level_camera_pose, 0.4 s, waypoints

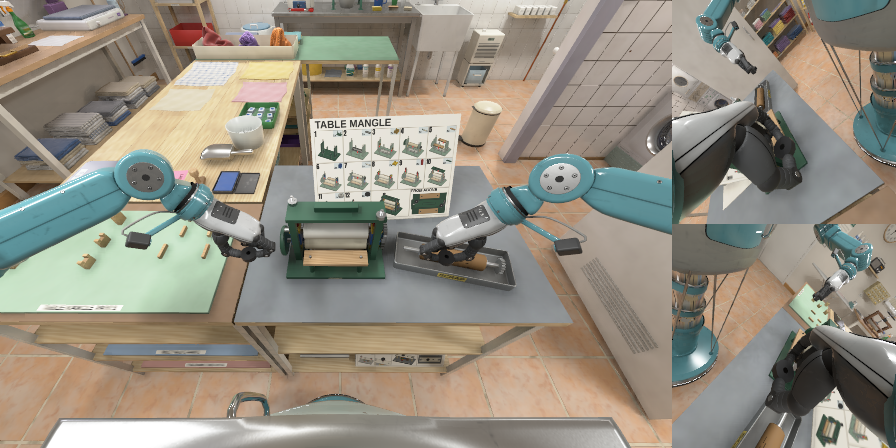R 214 424 263, 0 100 0, -100 0 1, 14, tips 18 26 107, 17 66 108, 6 45 62. L -172 425 271, -1 100 -1, -100 -1 0, 15, tips 17 -26 107, 17 -66 108, 6 -44 63. Base. Head 0 50. Camera 595, 0 77 64, 100 0 0
R553606316500600500400500501014t500500500i500500500m500500500 L457606318499600499400499500015t500500500i500500500m500500500 B500500500 E500500

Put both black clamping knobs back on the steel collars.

R541593327500600500400500501000t500505498i501492497 L465593332499600499400499500000t500495498i501508497m500500501
